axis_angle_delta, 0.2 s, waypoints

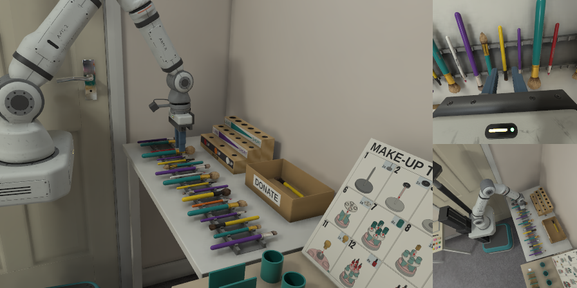R 513 96 73, 2 0 -100, -11 99 0, 26. Camera 259 -1057 522, 29 89 -35, 95 -30 4

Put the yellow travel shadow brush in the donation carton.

position: -0.2 0.2 -0.8; rotation: 0.22 0.62 0.75 1.0
